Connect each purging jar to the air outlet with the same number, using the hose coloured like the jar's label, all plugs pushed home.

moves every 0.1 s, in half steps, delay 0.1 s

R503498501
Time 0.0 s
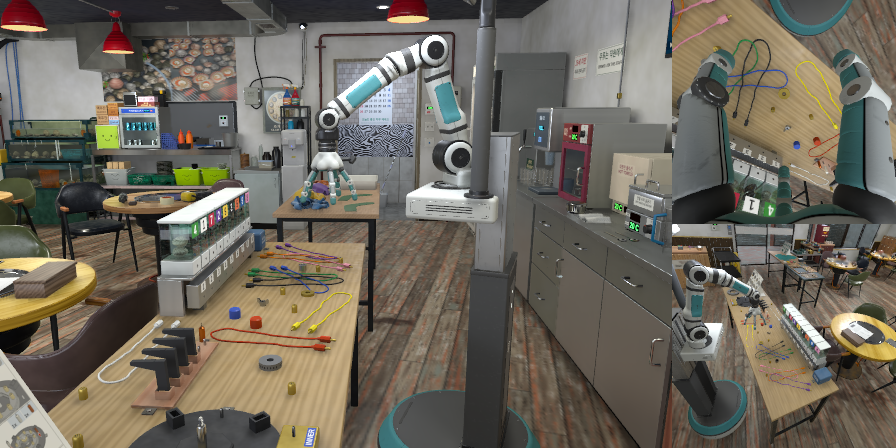C512 R492569678500600500459500409158t500410647i585472647m553573647r447573647l415472647e577453695

R503494501
R503482501e500484500
R503468501e497468499
R503456501e500458500
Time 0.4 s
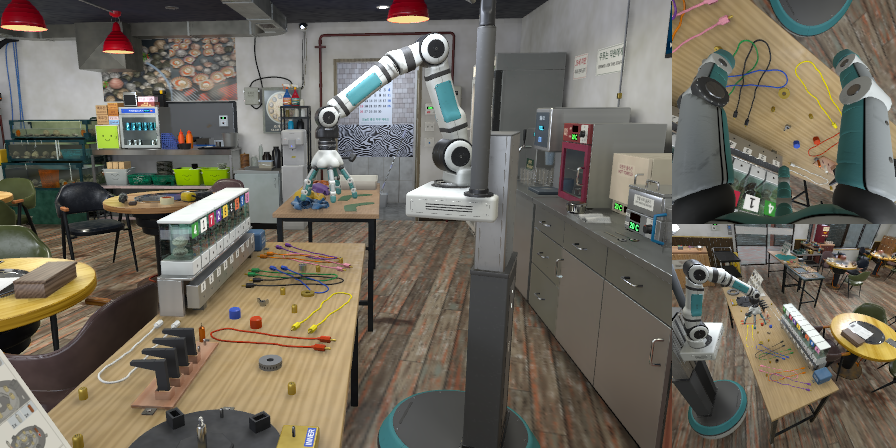C512 R492566678500600500459500409158t500410647i585472647m553573647r447573647l415472647e578452695

R503446501e504458500
R503450501e503458501
R503456501e500458500
R503460501e497460499
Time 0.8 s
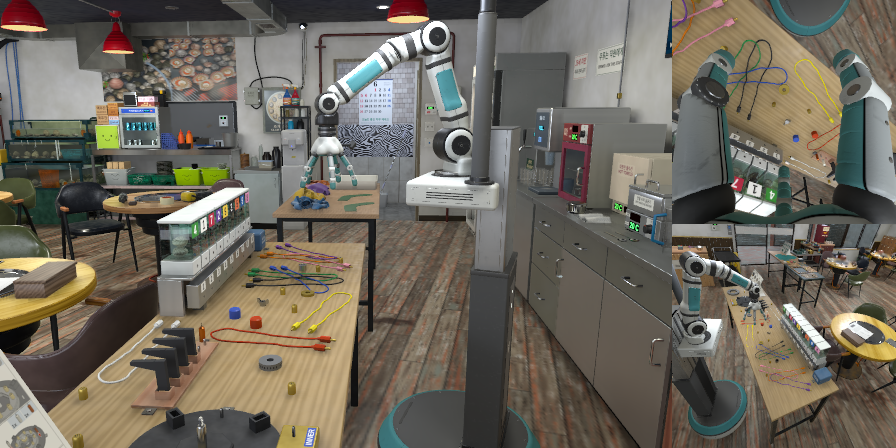C512 R492556678500600500459500409158t500410647i585472647m553573647r447573647l415472647e578442696

R503458501e500460500
R503460503e500460500
R503458503e500460500
R503460501e500460500
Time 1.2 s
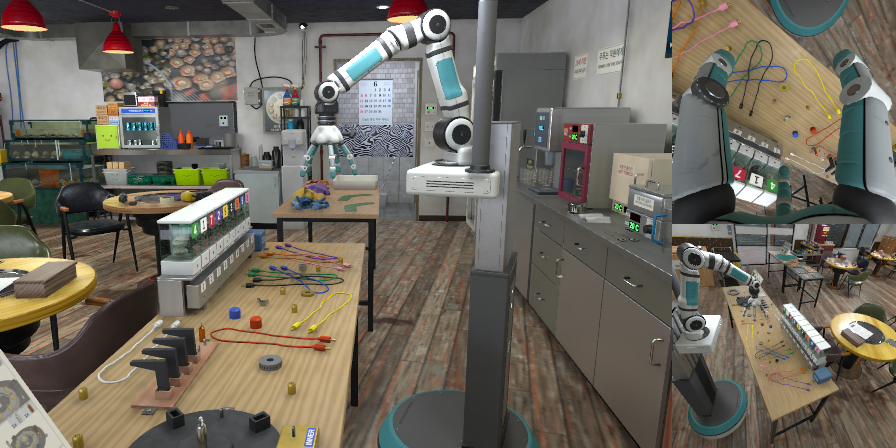C512 R492546678500600500459500409158t500410647i585472647m553573647r447573647l415472647e578431696

R503462501e497462499
R503474501e493462499
R503488501
hold
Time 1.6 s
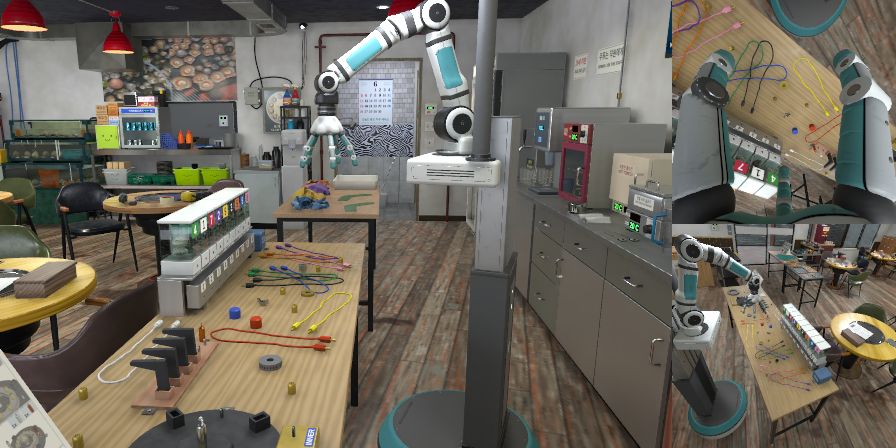C512 R492540678500600500459500409158t500410647i585472647m553573647r447573647l415472647e577425695

hold
hold
hold
Rt500501500
Rt500517507i492503504m495493504r505493504l508504504
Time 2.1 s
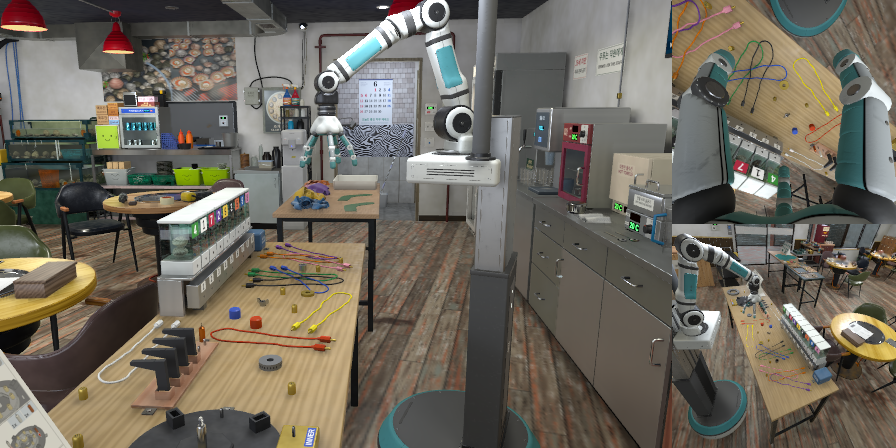C512 R492541678500600500459500409158t500410647i585472647m553573647r447573647l415472647e577424695

Rt500550510i475510509m484479509r517479509l524511509
Rt500580502i454519510m470460510r531461510l546520510
Rt500594479i453519506m470460506r532461506l546521506
Rt500566476i460516501m475465501r527467501l540517501
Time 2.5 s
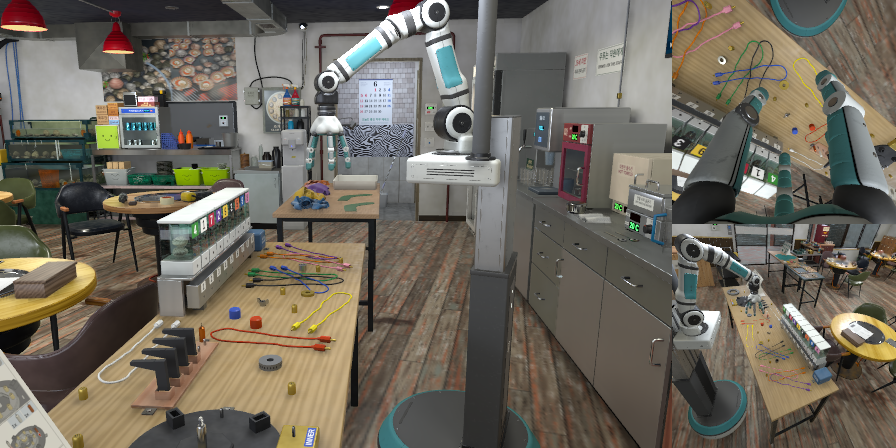C512 R492540678500600500459500409081t500472656i557484656m534548657r467548656l443485657e577424695

Rm485480498
Ri492503499m495493499r505493499l508503499
Rt500501499i493502496m497497497r503495496l505501496
Rt500494504i493500486m496494486r502494486l507499486
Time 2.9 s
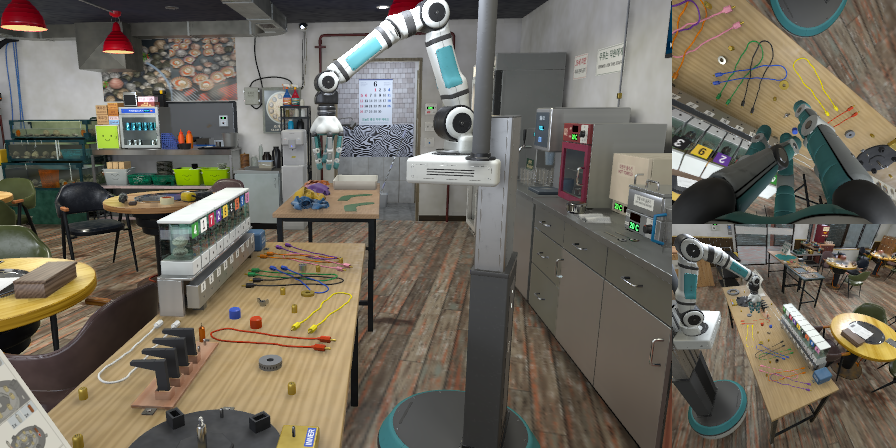C512 R492540678500600500459500409034t500522633i526496655m515522655r487523655l473498656e577424695

Rt500484510i496497466m498497466r502493467l506497467
Rt500481512i503495460m502502460r496501458l497493458
Ri508495468m504506469r497504468l492494467
Rt500488507m502506482r498507481
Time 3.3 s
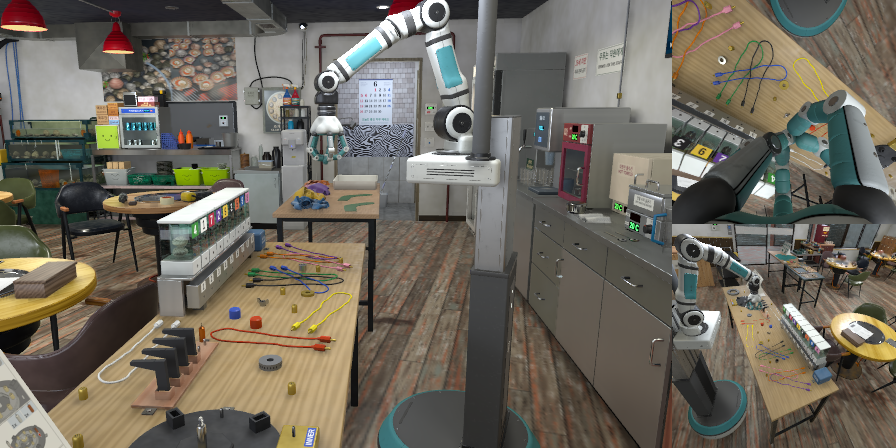C512 R492540678500600500459500409017t500505645i521493615m514519616r487517615l479494614e577424695

Rt500495502r498504494l496498495
Ri502499497m501502496r498503497l498499498
Rt500494501i492503502l508502503
Rt500483505i492503503l508502503
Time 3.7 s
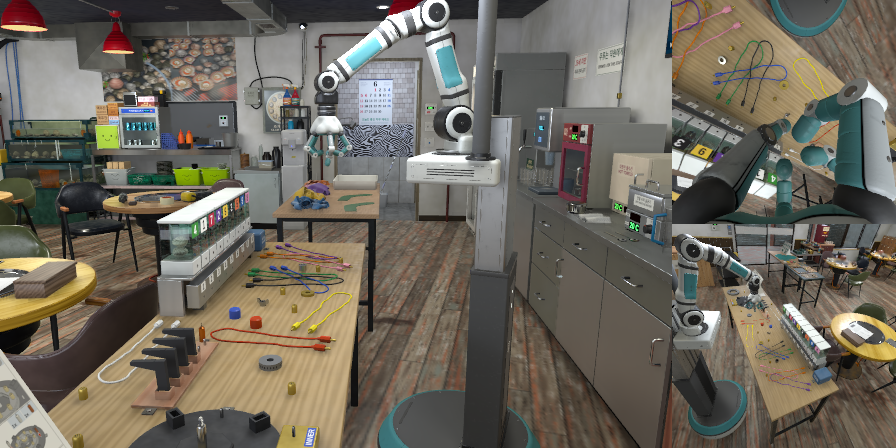C512 R492540678500600500459500409020t500499647i524492609m516522608r484522608l476492610e577424695

Rt500483505i492503502l508503502
Rt500483504i492503502l508503502
Rt500483502i492503501l508503502
Rt500483502i492502501l508503501
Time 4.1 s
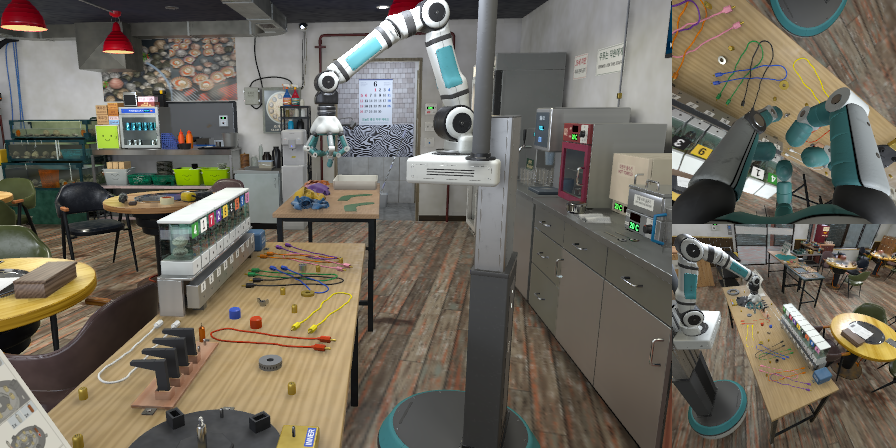C512 R492540678500600500459500409035t500478652i514496613m516522608r484522608l486496614e577424695

Rt500483501i492502501l508503501
Rt500491499i494502502l506502502
Rt500497498i496501503l504501503
Rt500503497i498501505l502500504
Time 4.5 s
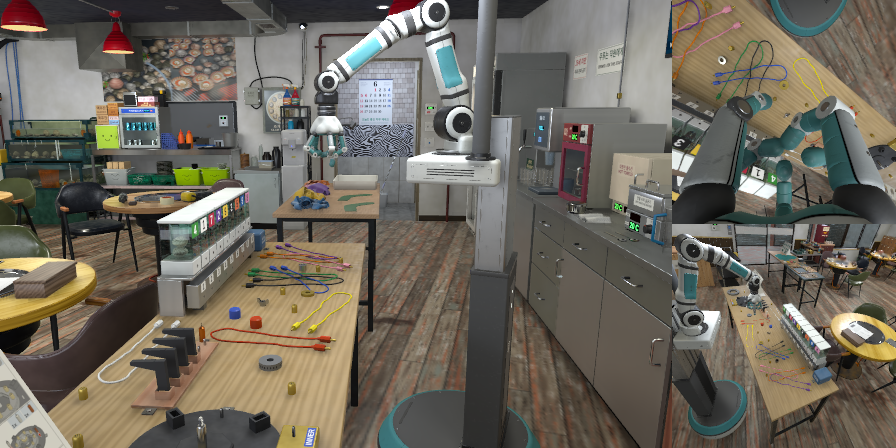C512 R492540678500600500459500409045t500463652i507498617m516522608r484522608l492498618e577424695

Rt500506496i499500505l501500505
Rt500507496i500500505l501499505
Rt500507496i501499506l500499505
Ri502499506l499499506
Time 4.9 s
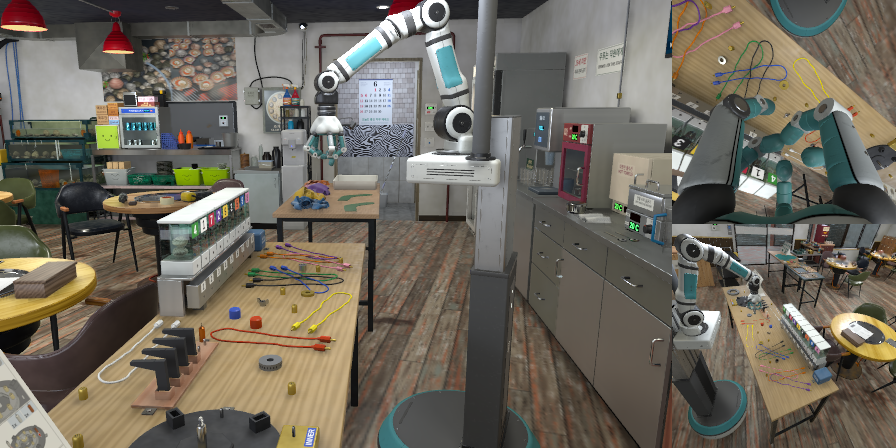C512 R492540678500600500459500409040t500470647i507498622m516522608r484522608l492498623e577424695

Ri502499506l498499506
R505498502i502499506l497499506
R506496504i503499506l497499506
Rt500499500i503499506l497499506
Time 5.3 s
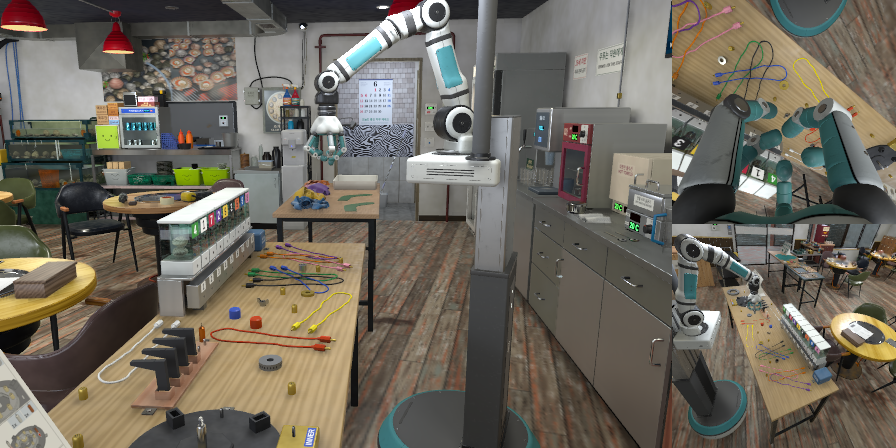C512 R492540678500600500459500409038t500473646i510496631m516522608r484522608l489496632e578424696

Ri504499506l496499506
Ri504499506l496499506
Ri504499505l496499505
Ri504499505l495498505 B501501504
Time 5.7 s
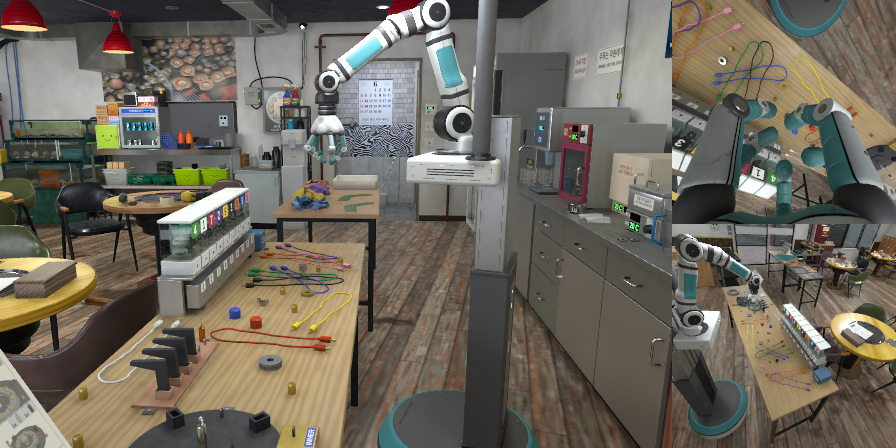C512 R492540678500600500459500409039t500473646i515495639m516522608r484522608l484495639e578424696

Ri504499505l495498505 B506502517
Ri505499505l495498505 B511505534
Ri505498505l495499504 B516507549
Rl497499503 B519509559
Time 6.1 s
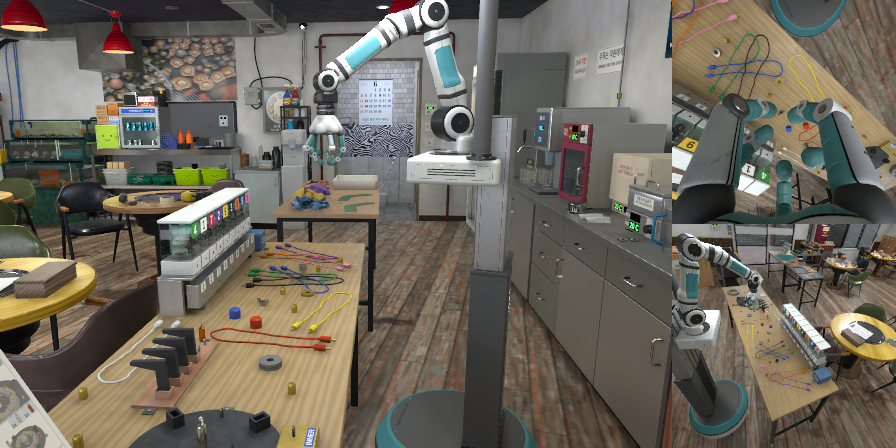C512 R490540667500600500468500405039t500473646i521493645m516522608r484522608l478493645e573424692

Rt500500501 B521510564
Rt500499501 B520510562
B517508554
B513506541
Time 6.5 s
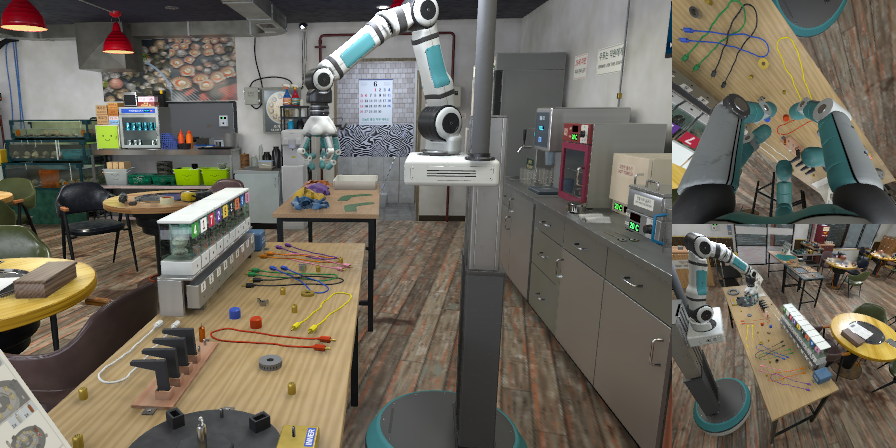C512 R487540646500600500484500401039t500472647i523492647m516522608r484522608l477492647e566424686

B508504525
hold
hold
hold
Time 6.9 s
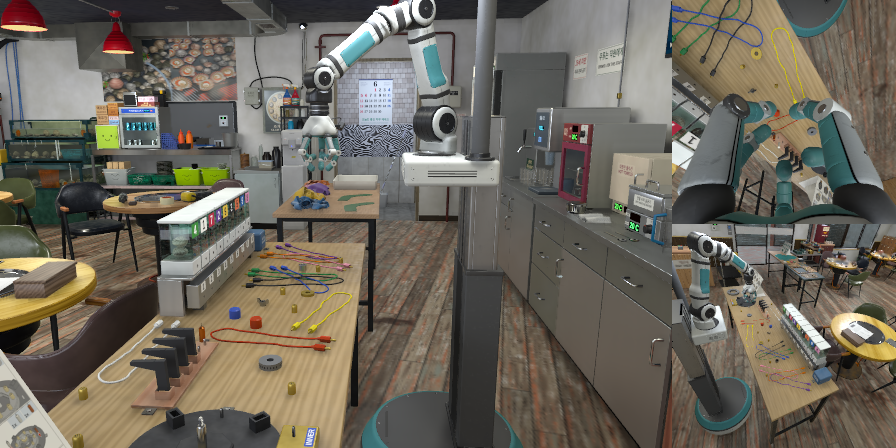C512 R488540638500600500491500400039t500472647i523492647m516522608r484522608l477492647e563424682

hold
hold
hold
hold
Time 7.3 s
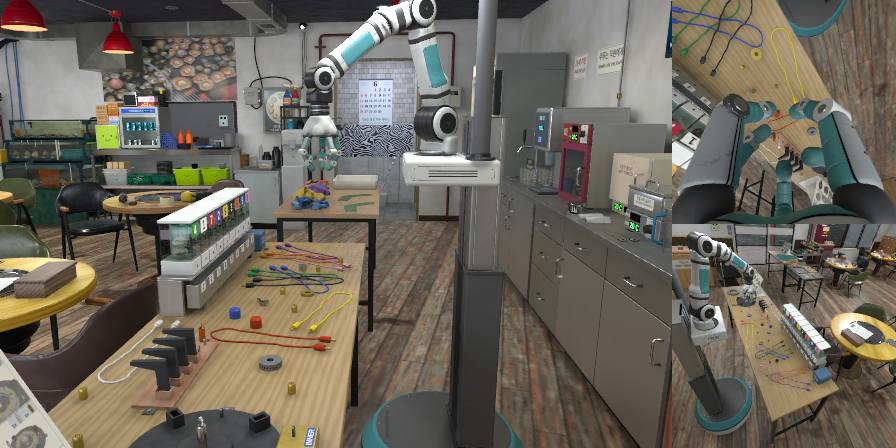C512 R488540638500600500490500400039t500472647i523492647m516522608r484522608l477492647e563424682

hold
Rt500513501
Rt500520496
Rt500529485
Rt500532474
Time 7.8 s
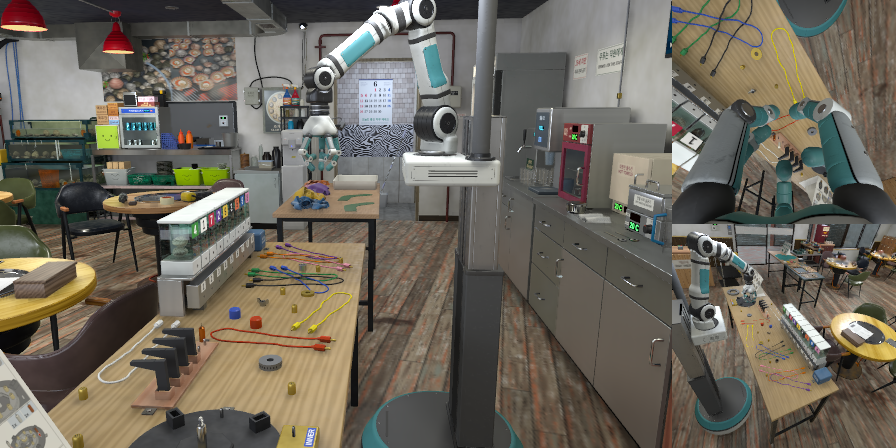C512 R488540638500600500490500400032t500482647i523492647m516522608r484522608l477492647e563424682

Rt500528474
Rt500521478
Rt500516477
Rt500510482
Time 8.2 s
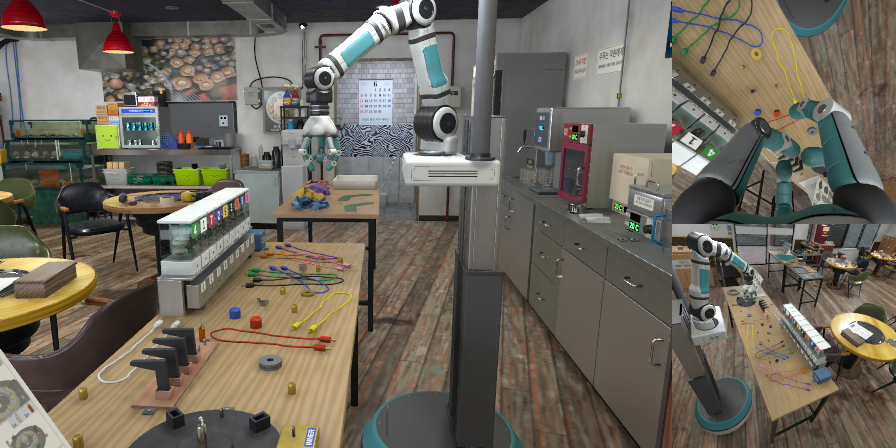C512 R488540638500600500490500400034t500520615i523492647m516522608r484522608l477492647e563424682

hold
hold
E493499
E474497
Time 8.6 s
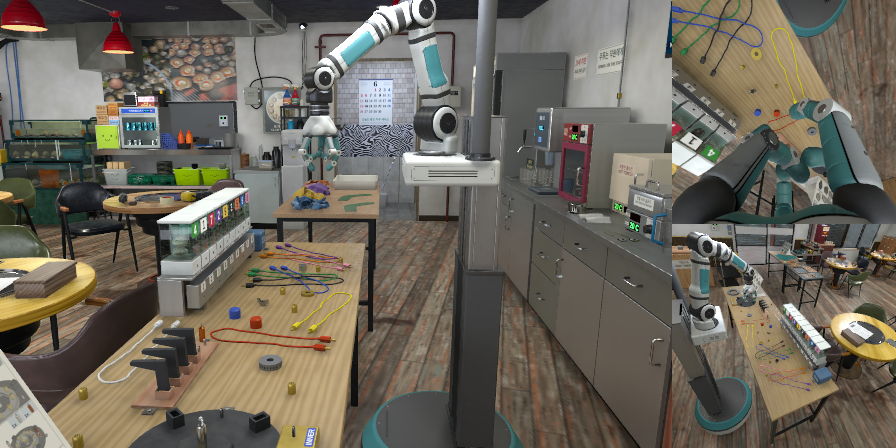C512 R488540638500600500490500400039t500528600i523492647m516522608r484522608l477492647e563424682

E455494
E450493
E464495
hold
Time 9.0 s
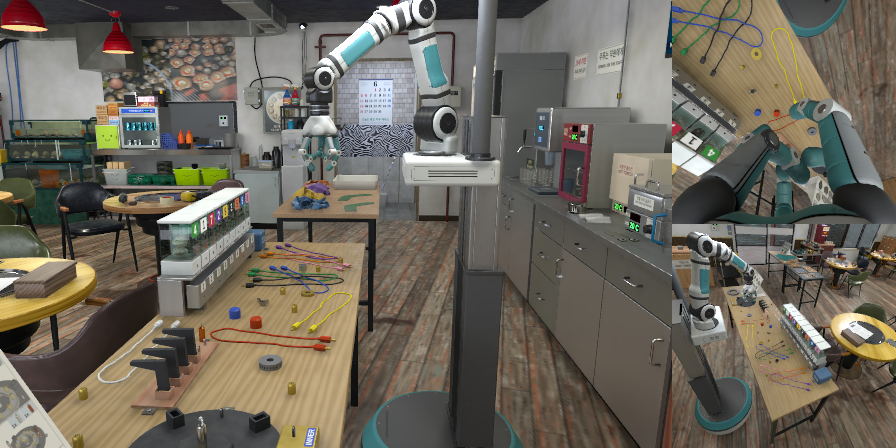C512 R488540638500600500490500400039t500528600i523492647m516522608r484522608l477492647e563424682

hold
hold
hold
hold
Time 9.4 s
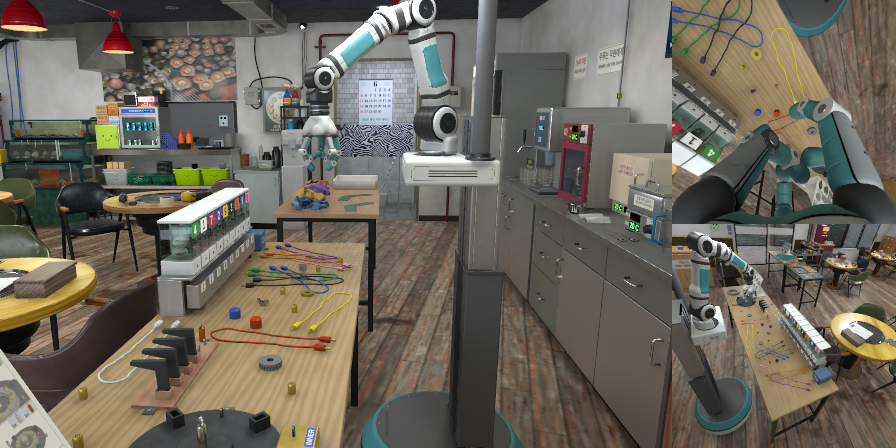C512 R488540638500600500490500400039t500528600i523492647m516522608r484522608l477492647e563424682

hold
R502510537502500499500
R501522572504498499500
R501526593506498500500
R501528601508496500500
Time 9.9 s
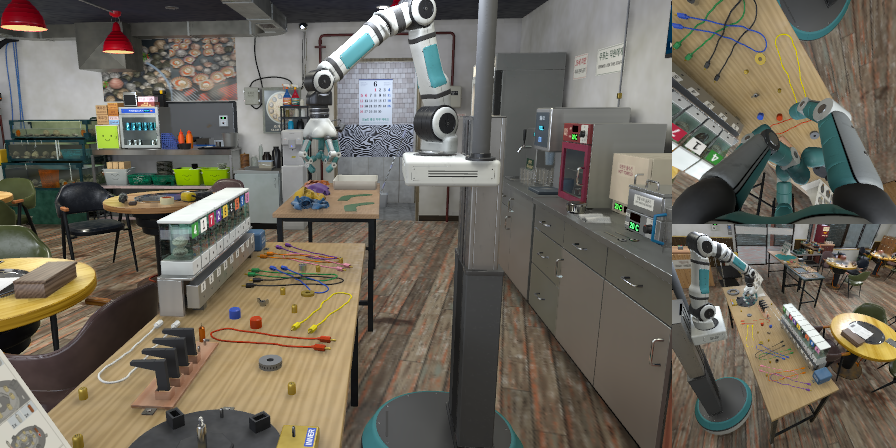C512 R487543648501600502491502400039t500528600i523492647m516522608r484522608l477492647e563424684

R500532604510496499500
R499532602511496501500
R501532601511496501500
R502530603512496499500
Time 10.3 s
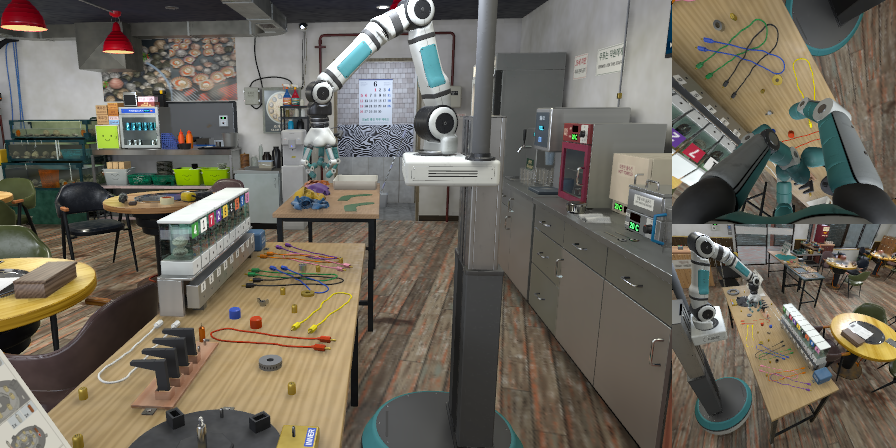C512 R487550668501600508494508401039t500528600i523492647m516522608r484522608l477492647e563424687

R500532604512496499500
R500532604511496501500
R499532602511496501500
R501532601513496501500
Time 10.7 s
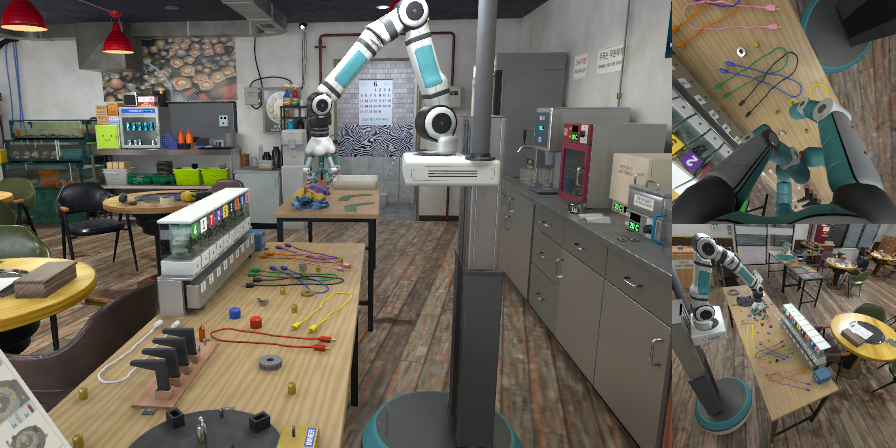C512 R487558693501599516497516401039t500528600i523492647m516522608r484522608l477492647e558425691

R502532603513496501500
R500530604511496501500
R500530604511496501500
R500532604513496501500
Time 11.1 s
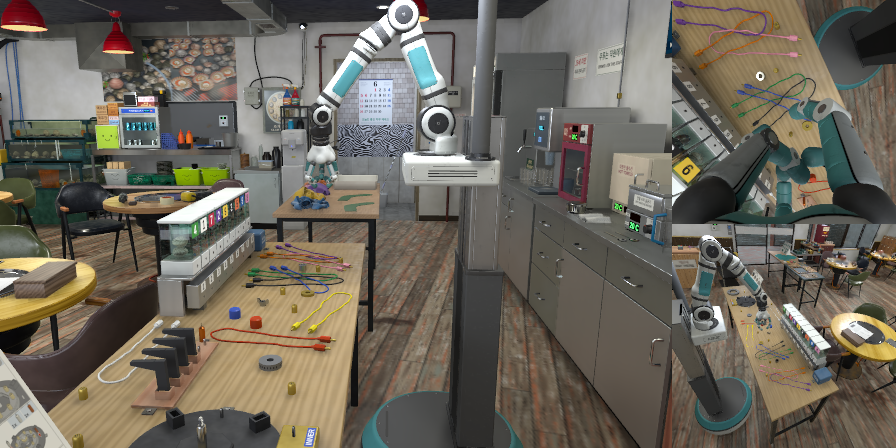C512 R487564713500597523500523403039t500528600i523492647m516522608r484522608l477492647e553426695

R499532602513496501500
R499532602511496501500
R500530604511496501500
R500530604513494503500
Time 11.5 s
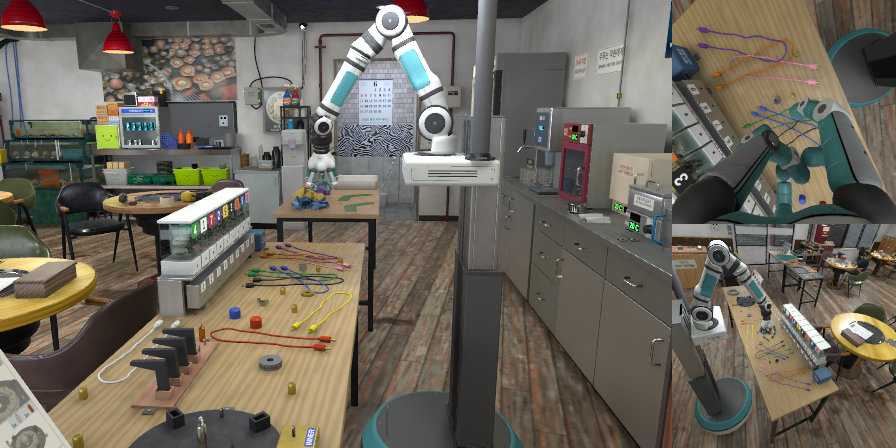C512 R486573738500595531503531405039t500528600i523492647m516522608r484522608l477492647e544431705

R499532602513494503500
R499532602511496501500
R499530600511496501500
R500530598511496501500
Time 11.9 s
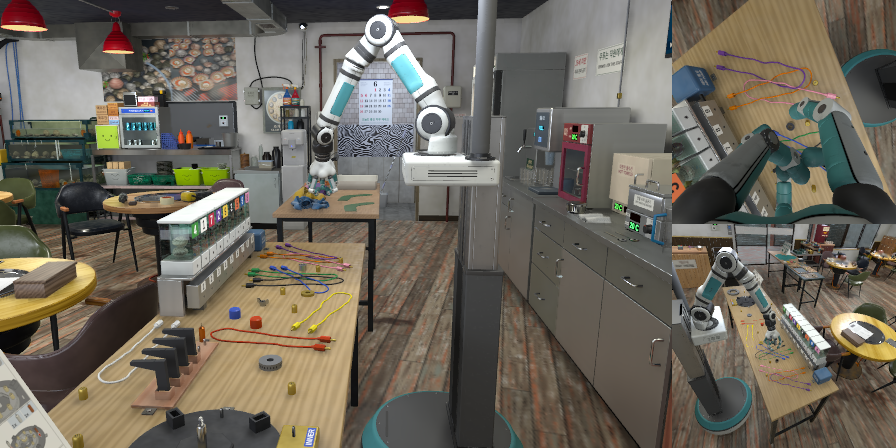C512 R486579758498593537506537407039t500528600i523492647m516522608r484522608l477492647e539435713

R499526585509498502500
R498520569
R499510540
hold
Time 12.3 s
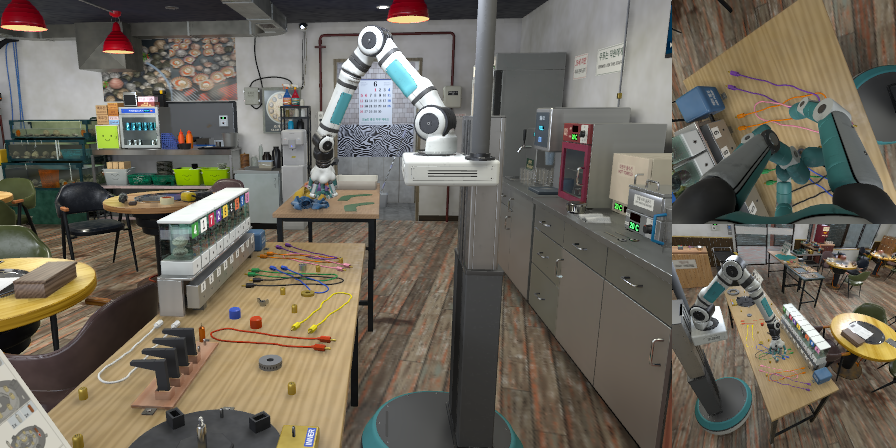C512 R485585776497591541507542409039t500528600i523492647m516522608r484522608l477492647e534442723

hold
hold
R502498499
hold
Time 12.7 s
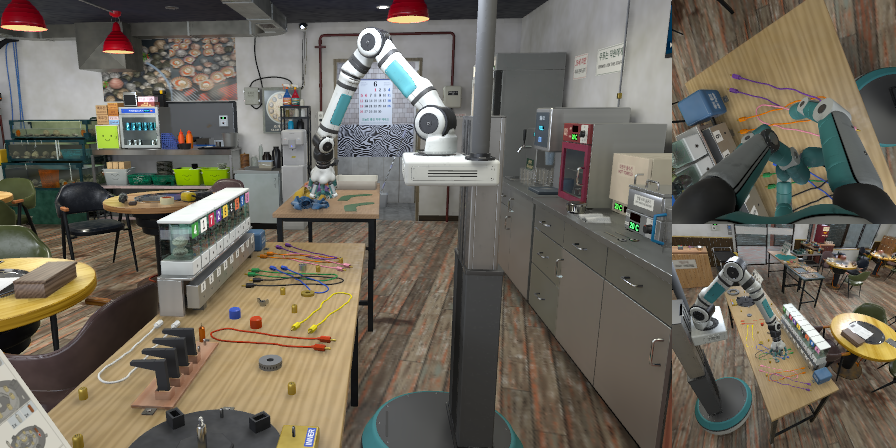C512 R485585778497591542507542410039t500528600i523492647m516522608r484522608l477492647e534442723

hold
hold
R501498498
hold
hold
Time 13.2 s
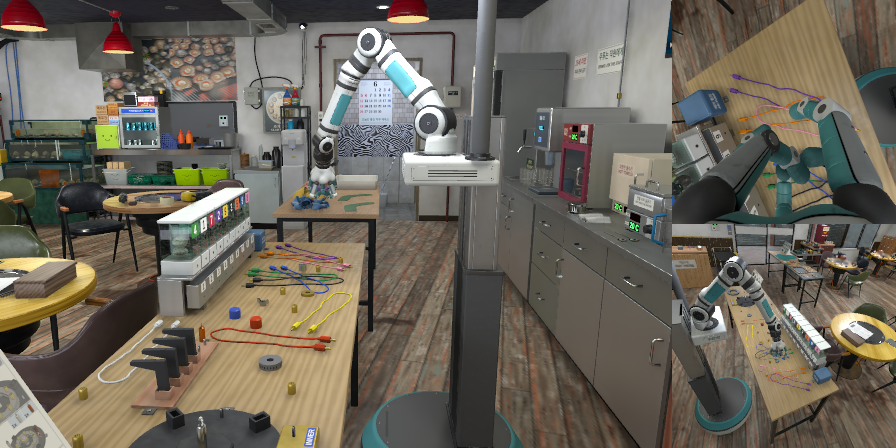C512 R485585778497591542507542410039t500528600i523492647m516522608r484522608l477492647e534442723

hold
B501497500
B504488500
B509476500
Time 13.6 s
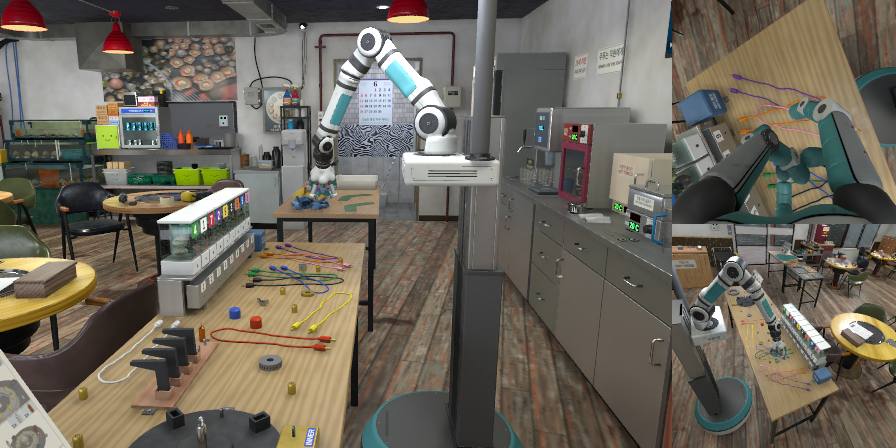C512 R485585779497591542507543410039t500528600i523492647m516522608r484522608l477492647e533442725

R502502508 B513463500
B517453500
B519447499
B520443499
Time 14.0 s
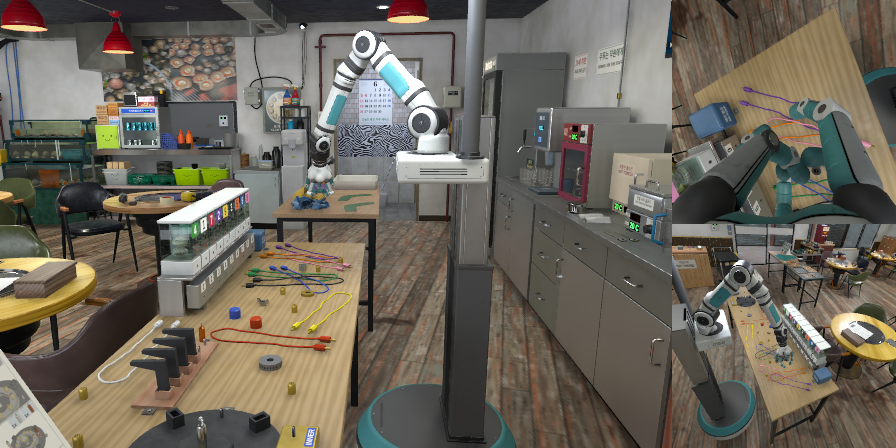C512 R480585800497591542507542410039t500528600i523492647m516522608r484522608l477492647e528442745

B521442500
B520445500
B518450500
B515458500
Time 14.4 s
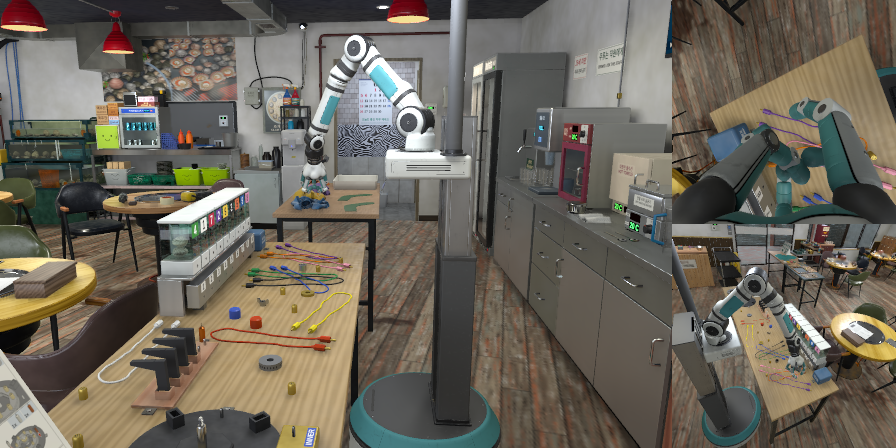C512 R474586823497591542507542410039t500528600i523492647m516522608r484522608l477492647e523442765

B512468500
B507480499
B503492500
hold
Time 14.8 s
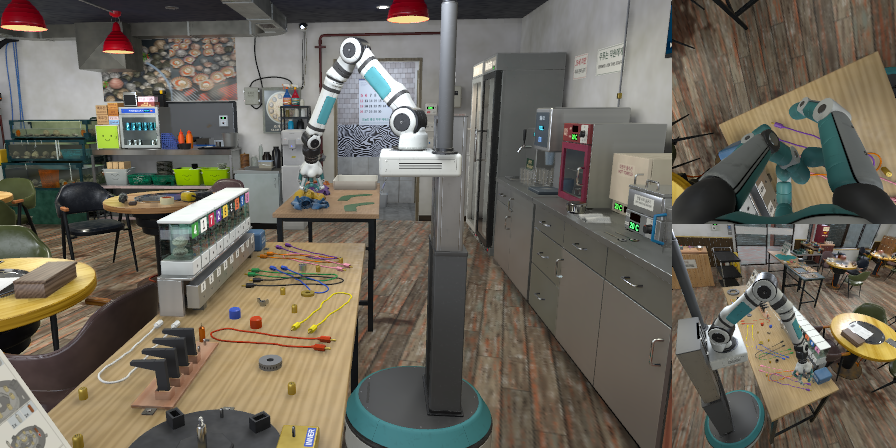C512 R471586836497591542507542409039t500528600i523492647m516522608r484522608l477492647e520442780

hold
hold
hold
hold
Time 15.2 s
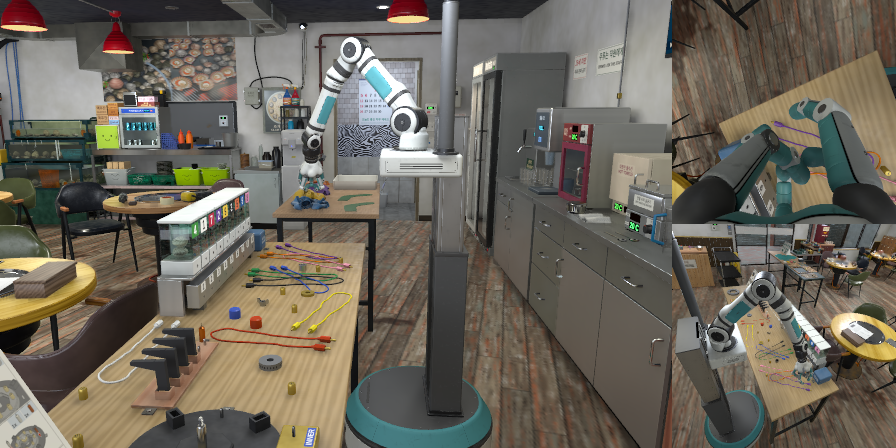C512 R471585835497591542507542410039t500528600i523492647m516522608r484522608l477492647e520442780

hold
hold
hold
R493508467500496500500
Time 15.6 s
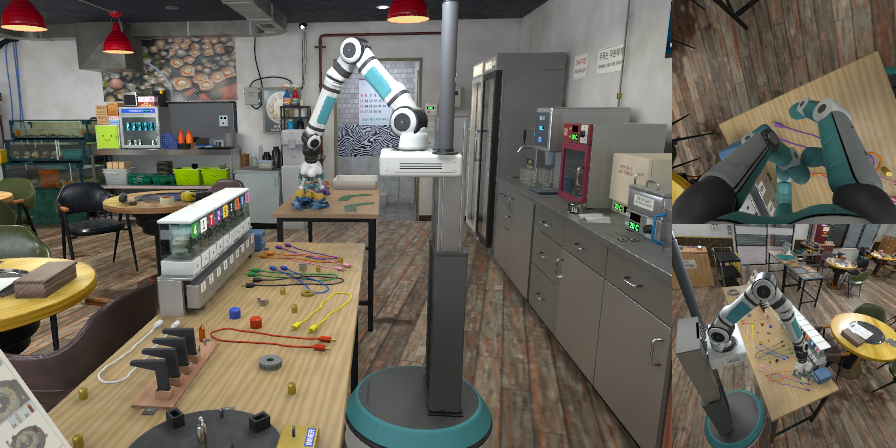C512 R471585835497591542507542410039t500528600i523492647m516522608r484522608l477492647e520442780

R483516432500488500500
R477522411502478499500
R477524405502472501500
R477524403502468501500
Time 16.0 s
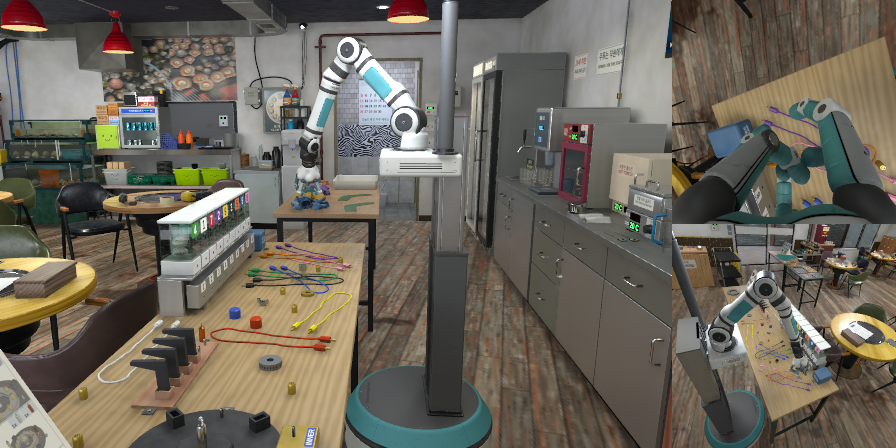C512 R467589820492590542518543411039t500528600i523492647m516522608r484522608l477492647e516443775

R477524403501468502500
R477526403501468502500
R475526403501468502500
R475526403500468500500
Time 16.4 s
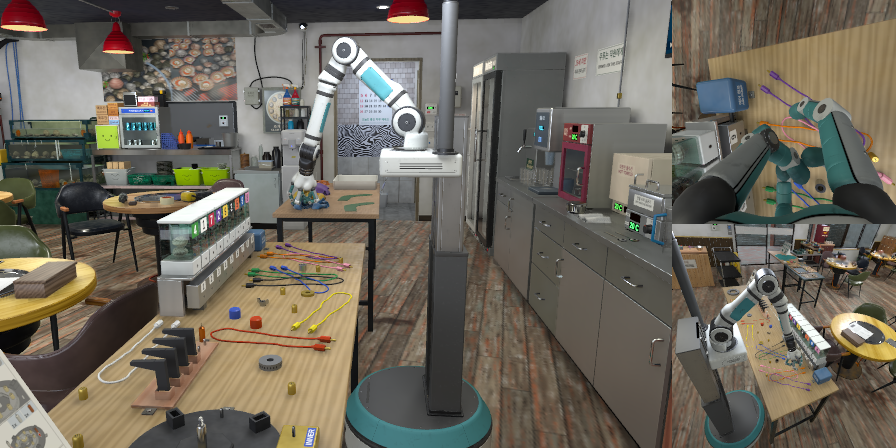C512 R461595799481589541538545419039t500528600i523492647m516522608r484522608l477492647e511444766

R477524403500468500500
R477524405501466502500
R476524405501466502500
R476524405501468502500
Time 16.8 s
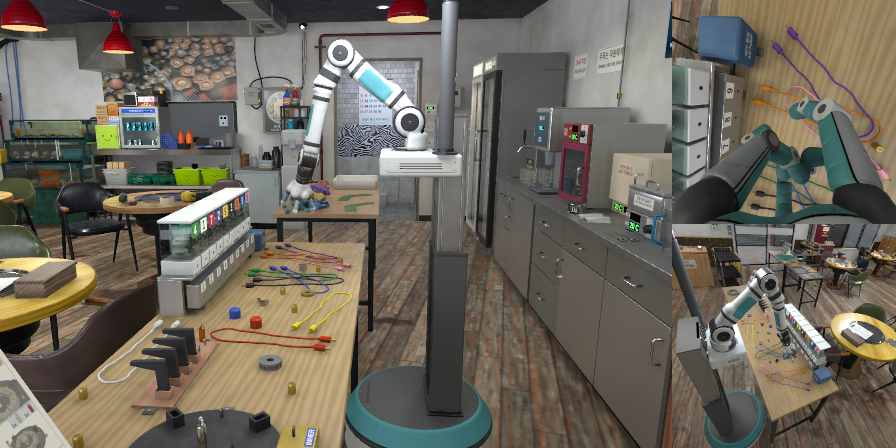C512 R454602774470589535559546433039t500528600i523492647m516522608r484522608l477492647e504449752

R476524405501468502500
R476524405501468502500
R476524405499468502500
R474524406499468502500
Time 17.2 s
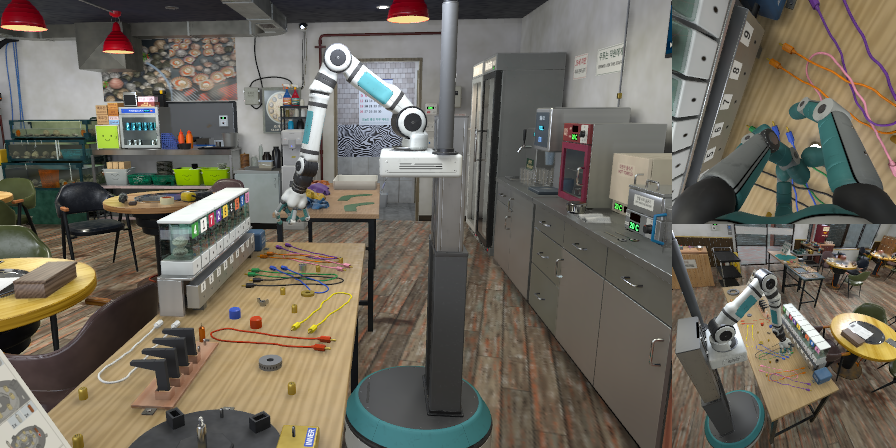C512 R448607755463588529571547448039t500528600i523492647m516522608r484522608l477492647e501453742

R476524407501466502500
R476524405501466504500
R476524405499468502500
R476524405499468502500
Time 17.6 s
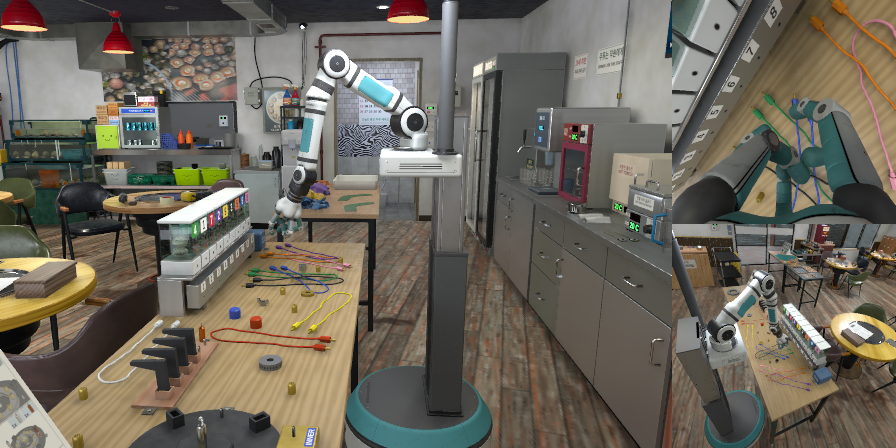C512 R442613733455587519581549468039t500528600i523492647m516522608r484522608l477492647e498459731

R474522408499468502500
R474522408499474502500
R476524405499480502500
R476532407499482502500
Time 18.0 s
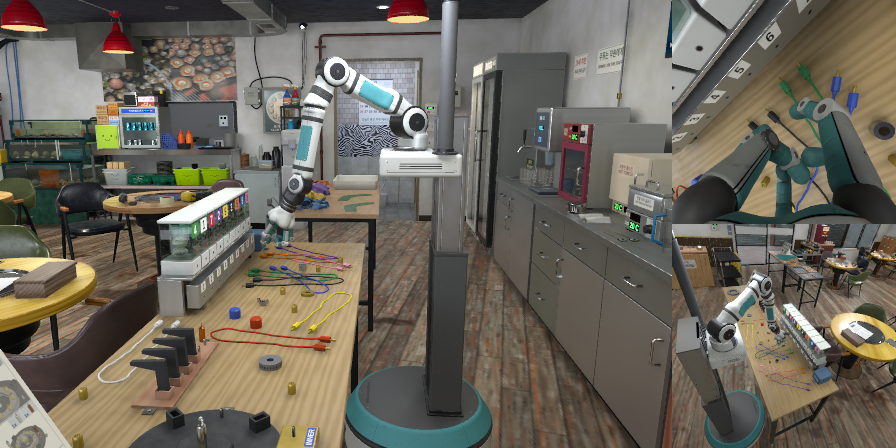C512 R436618712451587509585550485039t500528600i523492647m516522608r484522608l477492647e497466721

R478538413499482502500
R480550429499476502500
R485560448499468502500
R493566469499470502500
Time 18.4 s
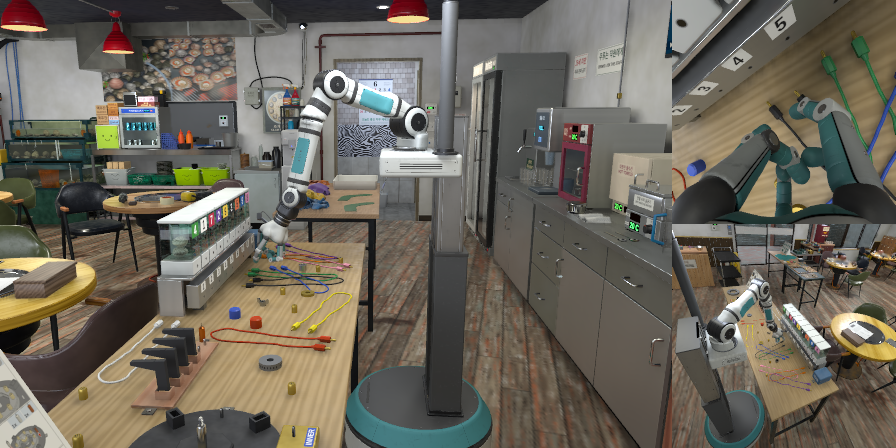C512 R431631692449586499586551503039t500528600i523492647m516522608r484522608l477492647e495481710

R498560486498476501500
R501536496498486501500
hold
hold
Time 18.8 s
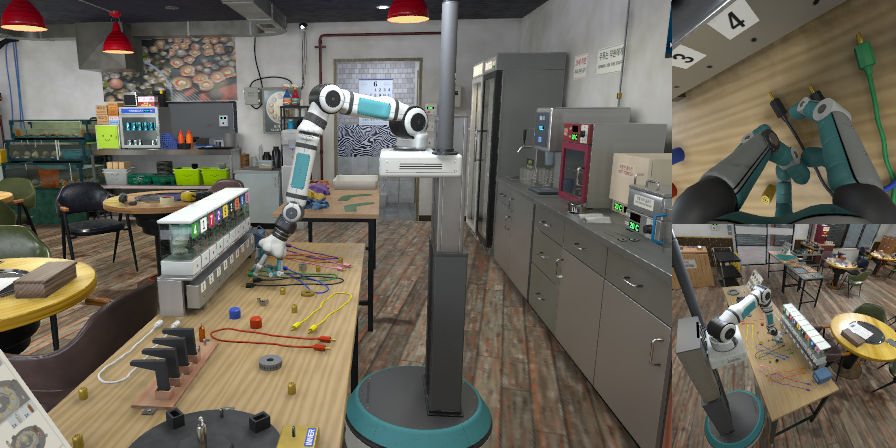C512 R430639690449586493585552512039t500528600i523492647m516522608r484522608l477492647e492489710

R501496504500500500500
hold
hold
hold
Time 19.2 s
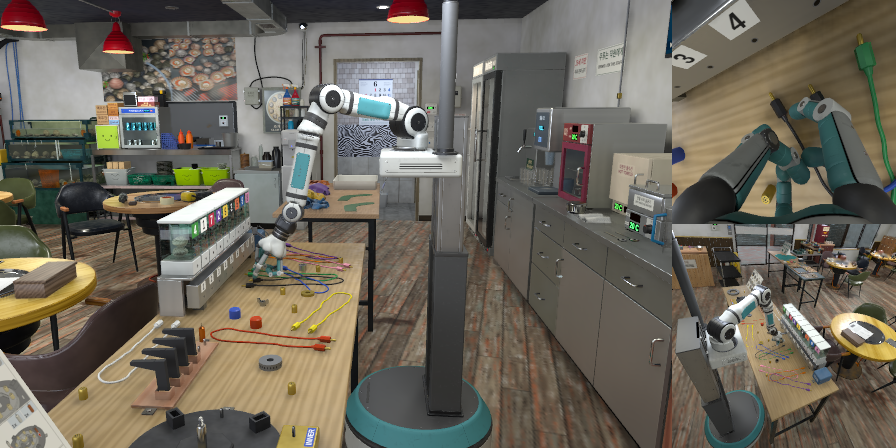C512 R430639690449586493585551512039t500528600i523492647m516522608r484522608l477492647e492489710

hold
hold
R503496503
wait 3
Ri496501500l504501500
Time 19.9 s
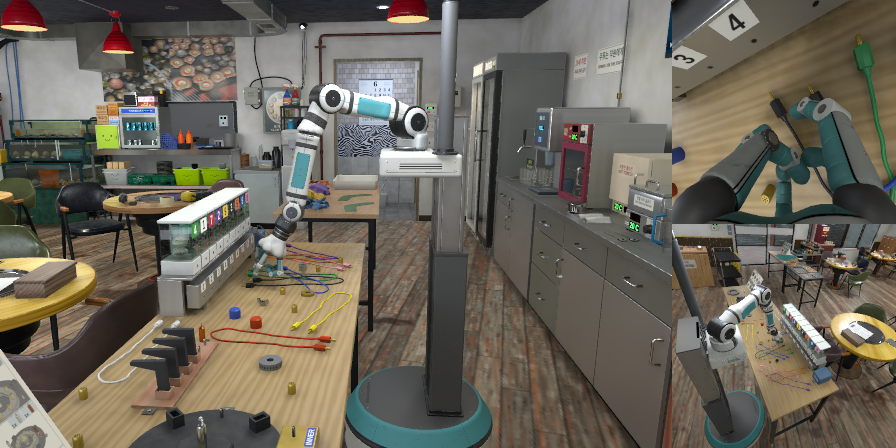C512 R430639690449586493585551512039t500528600i523492647m516522608r484522608l477492647e492489710

hold
hold
hold
hold
hold
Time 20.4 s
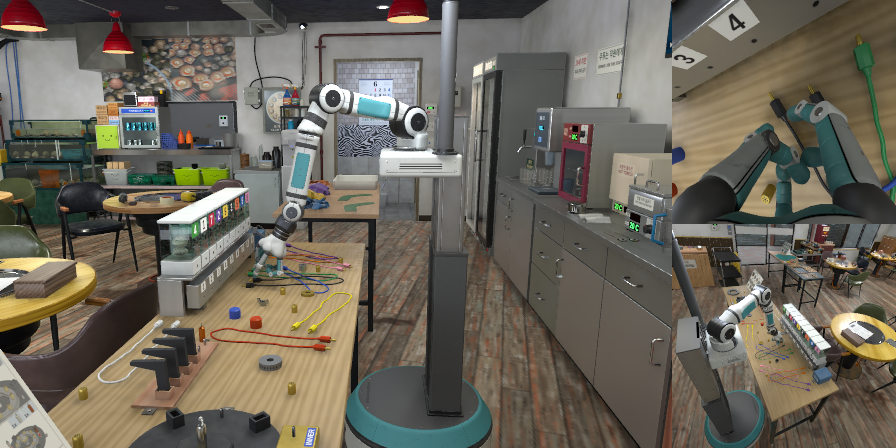C512 R430639690449586493585551512039t500528600i519493647m516522608r484522608l480493647e492489710

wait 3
R483514492
R467530486500498500500
R475534491
R493528498
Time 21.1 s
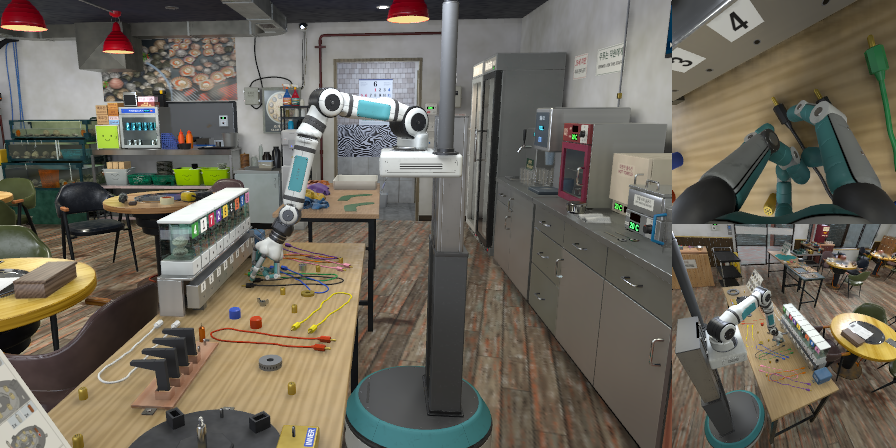C512 R426643688449586493585551513039t500528600i519493647m516522608r484522608l480493647e491494710

R502522501
R505516503
R502508501
hold
